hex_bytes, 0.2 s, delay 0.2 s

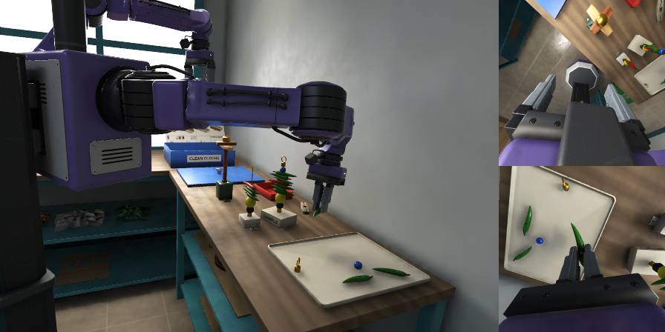R 218 296 802, -11 98 -15, -80 0 60, 14. L -182 -18 1119, 0 100 0, 81 0 -58, 94. Base. Camera 426, 1 23 97, 100 -6 0

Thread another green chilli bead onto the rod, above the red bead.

7519BF70B88881450DE6D800800800800800800000800800800
